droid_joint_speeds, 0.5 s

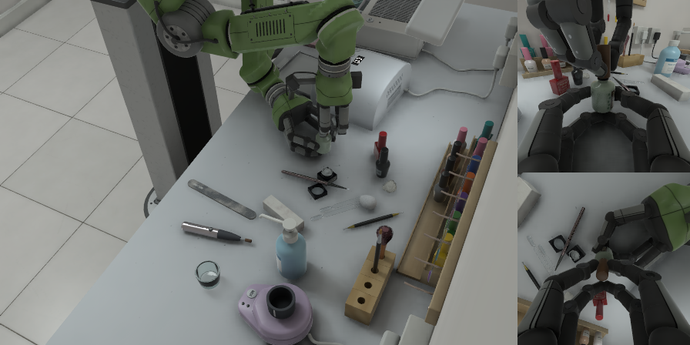R joints -6 -10 29 89 54 -140 -59, 439 -161 839, -1 0 -100, -49 87 0, 9, tips 19 -13 145, 18 12 145, -18 5 145, -18 -5 145. L joints -63 -4 4 62 54 41 26, 419 -167 780, 85 -50 -18, -50 -86 0, 25, tips 18 19 146, 18 -22 146, -18 -5 140, -18 4 140. Torso joints 756. Camera 745 -928 1619, -37 56 -74, 88 47 -8

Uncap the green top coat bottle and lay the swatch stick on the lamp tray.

[-0.05, 0.01, -0.15, 0.18, 0.05, -0.07, -1.51, 1.00, -0.002, 0.021, -0.017, 0.000, -0.024, -0.028, 0.000, -0.024, -0.030, 0.000, 0.024, -0.030, 0.00, 0.00, 0.00, 0.00, 0.00, 0.00, 0.00, 0.92, 0.000, 0.000, 0.000, 0.000, 0.003, -0.002, 0.000, 0.000, 0.000, 0.000, 0.000, 0.000, 0.000]
